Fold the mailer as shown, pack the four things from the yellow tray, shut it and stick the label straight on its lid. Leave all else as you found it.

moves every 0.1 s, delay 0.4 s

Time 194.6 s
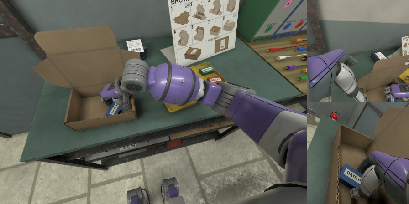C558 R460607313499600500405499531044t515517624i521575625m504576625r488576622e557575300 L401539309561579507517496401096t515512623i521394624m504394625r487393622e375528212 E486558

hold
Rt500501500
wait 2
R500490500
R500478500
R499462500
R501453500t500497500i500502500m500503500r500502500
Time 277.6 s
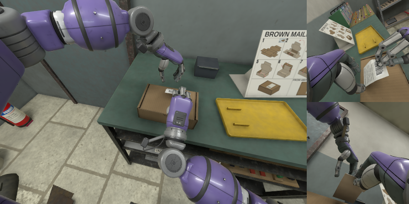C550 R518579325513532594522407529000t515542624i521552626m504555625r488548621e574597237 L516577344501600496400501490034t515478625i521428625m504429625r488428622e425525311 E515550

R499513496 L502514496
R499513496 L500514496500501500500e500503500
R499513497 L499514495
R499513497 L499513496
R499508498 L499514497
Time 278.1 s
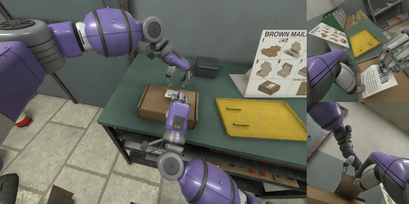C550 R518583324513532594522407529000t515542624i521552626m504555625r488548621e573598235 L523583343502600493400502500034t515478625i521428625m504429625r488428622e433531314 E515550

L499514499
L500514500
L500513500
L500510500
Lt499500500
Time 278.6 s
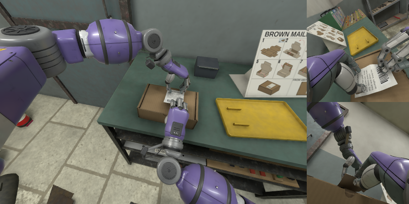C550 R518589322513532594522407529000t515542624i521552626m504555625r488548621e573599233 L523590341502600493400502501034t515478625i521428625m504429625r488428622e433533313 E515550

L499510500
hold
Rt502506498i500493497m500499499 Lt499499500m499498501
Rt501502499i500498499m500499500
Rt500499500i500501500m500501500r500501500
